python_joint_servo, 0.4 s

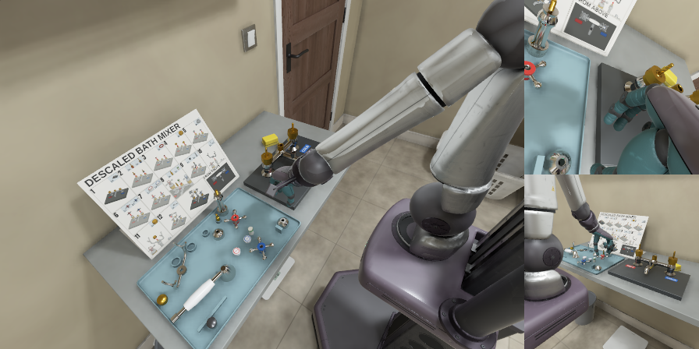R joints -4 6 24 132 -66 31 101, 415 101 930, 0 -1 -100, 95 -32 1, 47, tips 15 16 124, 24 78 125, 7 78 125, -10 40 67, -21 39 60. Torso joints 632. Base. Camera 121 470 1504, 50 -50 -71, -76 -65 -9
arm.servo_j([-0.073, 0.109, 0.414, 2.303, -1.149, 0.548, 1.756])
arm.gripper.move(0.047)
arm.move_thumb(0.015, 0.016, 0.124)
arm.move_index(0.024, 0.078, 0.125)
arm.move_middle(0.007, 0.078, 0.125)
arm.move_ring(-0.010, 0.040, 0.067)
arm.move_little(-0.021, 0.039, 0.060)
torso.move(0.632)
base.move(0.000, 0.000, 0.000)

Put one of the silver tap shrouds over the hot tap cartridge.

arm.servo_j([-0.155, 0.194, 0.429, 2.340, -1.335, 0.556, 1.996])
arm.move_middle(0.006, 0.078, 0.125)
